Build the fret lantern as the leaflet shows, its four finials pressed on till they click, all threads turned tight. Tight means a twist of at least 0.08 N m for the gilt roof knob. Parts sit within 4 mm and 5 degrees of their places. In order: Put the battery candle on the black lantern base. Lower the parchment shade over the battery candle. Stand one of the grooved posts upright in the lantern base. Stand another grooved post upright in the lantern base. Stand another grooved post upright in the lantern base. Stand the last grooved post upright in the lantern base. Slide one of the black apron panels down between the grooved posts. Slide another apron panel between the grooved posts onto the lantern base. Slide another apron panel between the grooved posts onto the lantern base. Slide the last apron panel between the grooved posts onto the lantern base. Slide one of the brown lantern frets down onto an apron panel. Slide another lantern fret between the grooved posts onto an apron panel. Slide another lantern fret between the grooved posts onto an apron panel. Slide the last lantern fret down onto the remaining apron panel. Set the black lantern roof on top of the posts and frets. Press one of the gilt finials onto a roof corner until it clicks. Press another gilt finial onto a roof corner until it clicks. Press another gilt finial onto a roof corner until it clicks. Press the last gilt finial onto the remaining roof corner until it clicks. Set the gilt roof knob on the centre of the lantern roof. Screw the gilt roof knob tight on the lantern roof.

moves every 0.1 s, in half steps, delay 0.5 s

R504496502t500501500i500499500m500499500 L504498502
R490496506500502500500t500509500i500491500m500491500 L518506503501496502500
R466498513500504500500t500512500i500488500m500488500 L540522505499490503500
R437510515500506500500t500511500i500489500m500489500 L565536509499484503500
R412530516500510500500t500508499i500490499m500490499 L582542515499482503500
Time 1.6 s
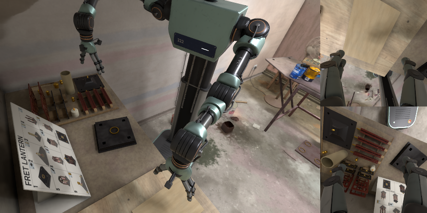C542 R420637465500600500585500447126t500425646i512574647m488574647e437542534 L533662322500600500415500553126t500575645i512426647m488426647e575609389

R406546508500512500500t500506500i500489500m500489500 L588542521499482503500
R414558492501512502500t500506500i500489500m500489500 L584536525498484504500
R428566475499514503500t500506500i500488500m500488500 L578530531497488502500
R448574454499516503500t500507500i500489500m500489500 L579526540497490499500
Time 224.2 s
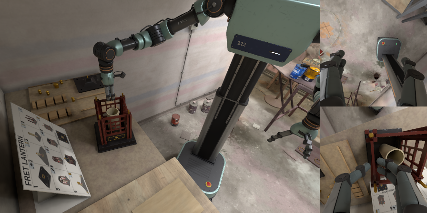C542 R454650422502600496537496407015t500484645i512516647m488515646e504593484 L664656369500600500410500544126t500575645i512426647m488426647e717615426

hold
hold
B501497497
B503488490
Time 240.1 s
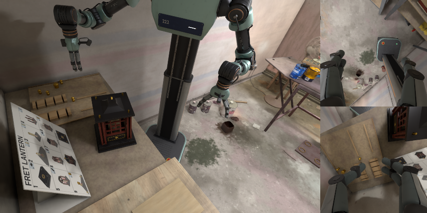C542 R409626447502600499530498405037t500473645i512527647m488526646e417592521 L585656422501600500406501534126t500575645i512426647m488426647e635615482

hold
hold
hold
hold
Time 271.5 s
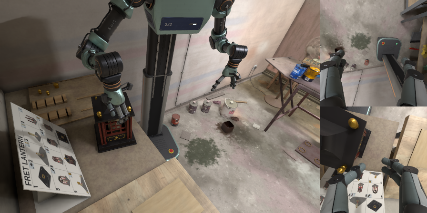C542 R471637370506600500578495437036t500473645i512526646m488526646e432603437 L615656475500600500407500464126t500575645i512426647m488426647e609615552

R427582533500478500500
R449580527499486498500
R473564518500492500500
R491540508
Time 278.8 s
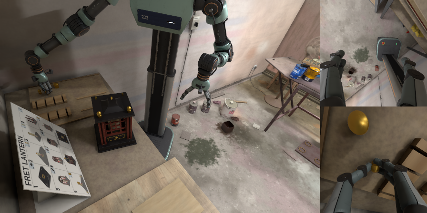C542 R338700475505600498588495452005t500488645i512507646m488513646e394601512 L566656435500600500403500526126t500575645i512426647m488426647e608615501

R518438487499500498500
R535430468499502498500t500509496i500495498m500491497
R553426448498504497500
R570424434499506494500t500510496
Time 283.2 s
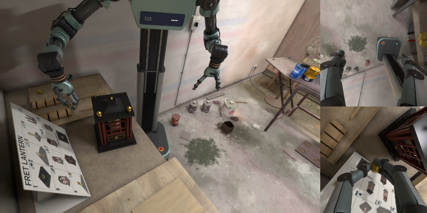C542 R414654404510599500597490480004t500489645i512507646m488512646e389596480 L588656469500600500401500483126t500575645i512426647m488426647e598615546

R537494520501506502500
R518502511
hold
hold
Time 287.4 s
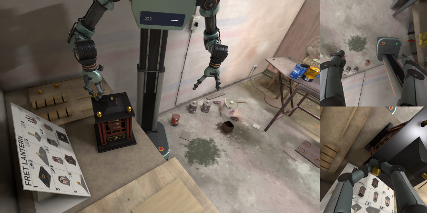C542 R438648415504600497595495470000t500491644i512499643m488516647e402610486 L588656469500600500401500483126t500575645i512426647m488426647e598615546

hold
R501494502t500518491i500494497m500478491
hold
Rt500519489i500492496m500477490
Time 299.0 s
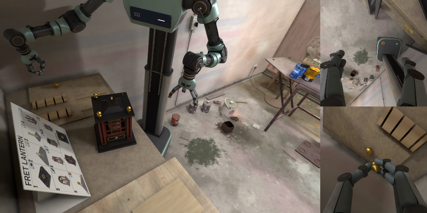C542 R338663479508595529466530411003t500490645i512510646m488510646e385600522 L549656434500600500407500536126t500575645i512426647m488426647e597615495

hold
hold
hold
B500503500
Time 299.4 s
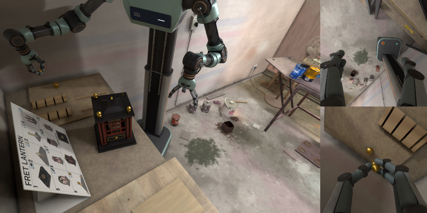C542 R338663479509595529466530411003t500490645i512510646m488510646e385600522 L549656434500600500407500536126t500575645i512426647m488426647e597615495

B501510500
B502521501
B503533501
B504544501
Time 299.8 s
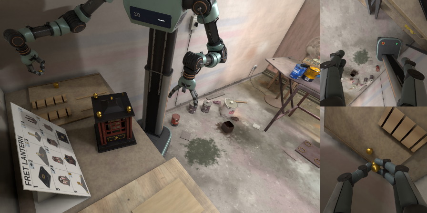C542 R338663479509595529466530411003t500490645i512510646m488509646e385601522 L549656434500600500407500536126t500575645i512426647m488426647e597615495

B505552501
B506558502
B506563502
B506566502
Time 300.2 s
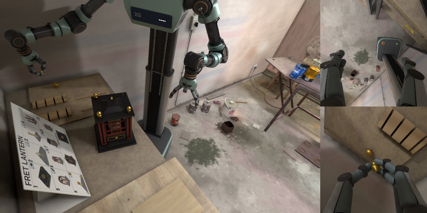C542 R341664477509595529466530411003t500490645i512510646m488510646e389601520 L551656433501600500407501536126t500575645i512426647m488426647e601615493

B506566502
B506565502
B506562502
B505556502
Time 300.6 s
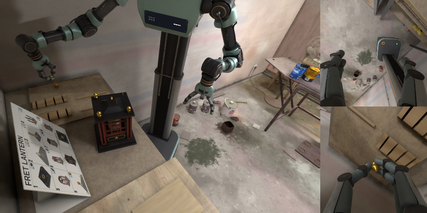C542 R362663466509595529467530411003t500490645i512510646m488509646e408601510 L573656423500600500406500535126t500575645i512426647m488426647e621614484

B504549502
B504541502
B503532501
B502519500
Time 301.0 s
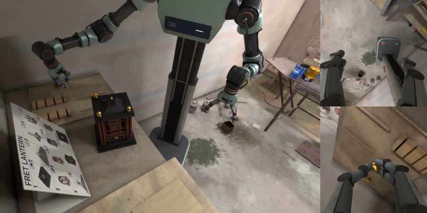C542 R387663453508595529467530410003t500490645i512510646m488510646e434600497 L598656411500600500406500535126t500575645i512426647m488426647e646615473

B501508500
hold
hold
hold
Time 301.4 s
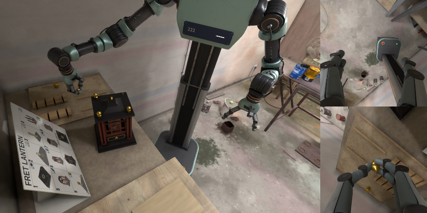C542 R408663442508595529468530410003t500490645i512510646m488510646e454601486 L620656401500600500406500534126t500575645i512426647m488426647e666615464

hold
hold
R531482494496490500500
R554470490490478499500
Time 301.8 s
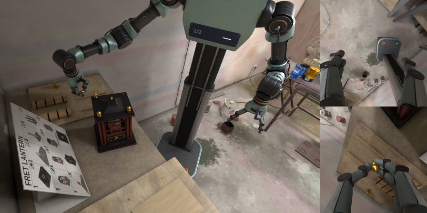C542 R413663440508595529468530410003t500490645i512510646m488510646e458600484 L624656399500600500406500534126t500575645i512426647m488426647e670615462

R576458488486466499500
R593452485482458497500
R606448483481454495500
R609446481481452495500
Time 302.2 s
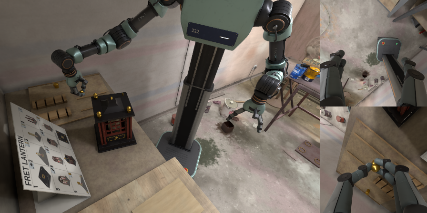C542 R412664441508595529468530410003t500490645i512510646m488510646e458601484 L623656400500600500406500534126t500575645i512426647m488426647e670615461

R612446477479452496500
R615448475479450496500
R612454477481452495500
R608460479481452495500
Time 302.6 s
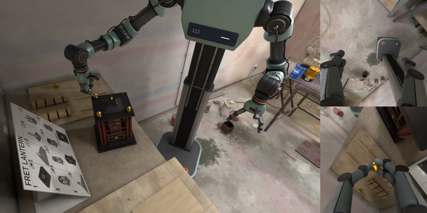C542 R427656437503598521490521403003t500490645i512510646m488510646e459601497 L623656400500600500406500534126t500575645i512426647m488426647e670615461

R586476485484462496500
R558494489489474497500
R531502494495486499500
R511502498
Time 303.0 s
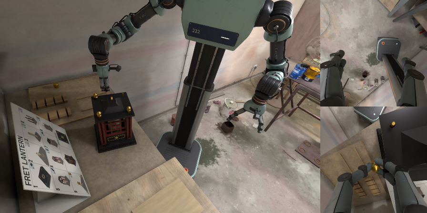C542 R450645432500600507525507403003t500490645i512510646m488510646e459600506 L623656399500600500406500534126t500575645i512426647m488426647e670615461

R501500502499500498500
hold
hold
hold
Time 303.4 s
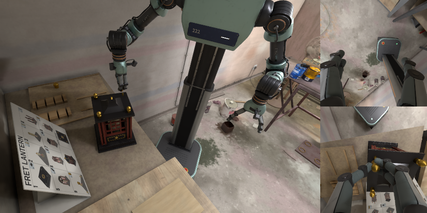C542 R468640428502600496551495414003t500490645i512510646m488510646e466606506 L624656400500600500406500534126t500575645i512426647m488426647e670615461

hold
hold
hold
R499498503
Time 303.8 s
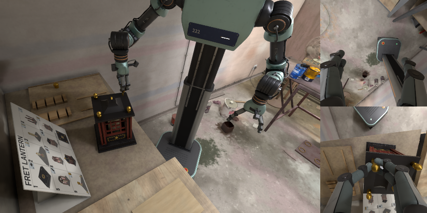C542 R469640428503600495553494415003t500490645i512510646m488510646e467607506 L623656399500600500406500534126t500575645i512426647m488426647e670615461

hold
hold
hold
R499500503
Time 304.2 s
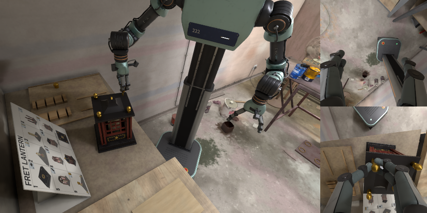C542 R469640428503600495553494415003t500490645i512510646m488510646e467607506 L624656400500600500406500534126t500575645i512426647m488426647e670615461

R499504505497500502500
R497506506
R498506508497500502500
R499508505
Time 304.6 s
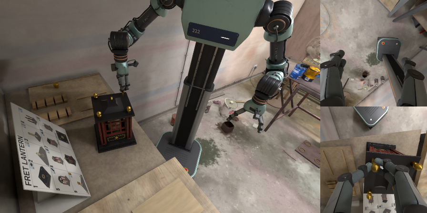C542 R469640428503600495553494415003t500490645i512510646m488510646e466607507 L623656400500600500406500534126t500575645i512426647m488426647e670615461

R499510503
R501510502
R503510501
R501498502
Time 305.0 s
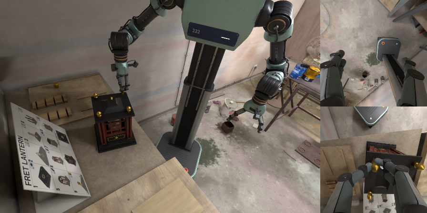C542 R469641429502600493553493416003t500490645i512510646m488510646e465605509 L623656399500600500406500534126t500575645i512426647m488426647e670615461

hold
hold
hold
hold
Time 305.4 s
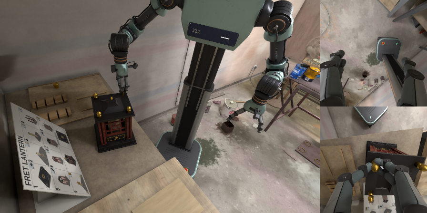C542 R468643429502600492553493416003t500490645i512509646m488509645e465605510 L623656400500600500406500534126t500575645i512426647m488426647e670615461

hold
R502492503
R501486502
hold
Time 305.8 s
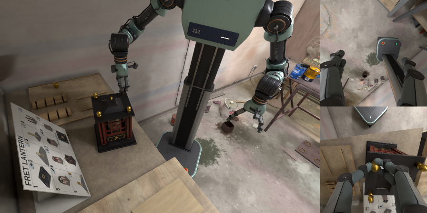C542 R468643429502600492553493416003t500490645i512509646m488510646e465605510 L623656400500600500406500534126t500575645i512426647m488426647e670615461

R501494502
hold
hold
hold
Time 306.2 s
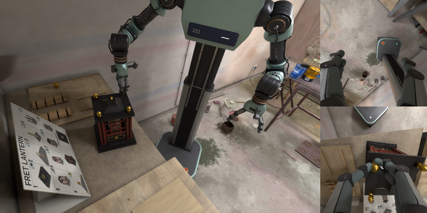C542 R468643429502600492553493416003t500490645i512509646m488510646e465604510 L624656400500600500406500534126t500575645i512426647m488426647e670615461

hold
R501500502
R503502501501500497500
R504506500
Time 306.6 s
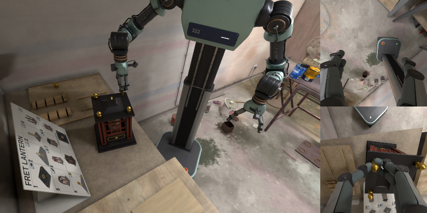C542 R468642429502600492553493416003t500490645i512509646m488510646e464604510 L623656399500600500406500534126t500575645i512426647m488426647e670615461

R504508500502500499500
R503508501
R501508502
R501510502
R501510502
R501508502
